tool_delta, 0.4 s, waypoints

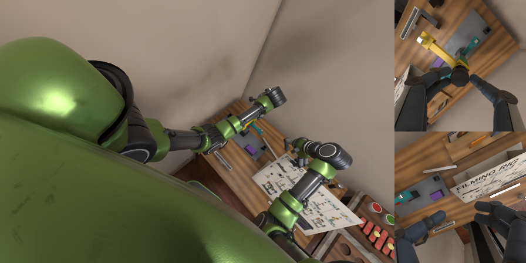R 464 709 207, 8 100 1, 32 -2 -95, 46, tips 0 -32 129, 12 31 131, -12 31 131. L 355 727 471, 0 100 -1, 26 1 96, 33, tips 0 26 145, 12 -25 146, -12 -24 146. Base. Camera 1029, 0 90 43, 100 0 0

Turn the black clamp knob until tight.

R501500500500500500499t500499500i500500500m500499500 L500500500499500383505t500501500i500498500m500497500 B500500500
